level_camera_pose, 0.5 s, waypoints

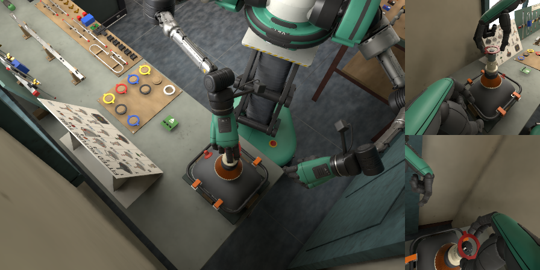R 84 842 376, 13 99 0, 3 0 -100, 47, tips 15 15 125, 24 77 126, 6 77 125, -10 40 64, -21 39 58. L 271 887 337, -21 88 43, 89 -1 45, 21, tips 15 -21 125, 15 -72 125, 6 -43 74, -10 -40 66, -21 -39 60. Base. Camera 1152, 0 90 44, 100 0 0
R521710344513599500503500400047t500500500i500500500m500500500r500500500l500500500 L568722334479588543589499545021t500500500i500500500m500500500r500500500l500500500 B500500500

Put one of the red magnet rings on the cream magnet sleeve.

R521720344515599501503501400033t500503500i500499500m500499500l501500501 Lm500500499
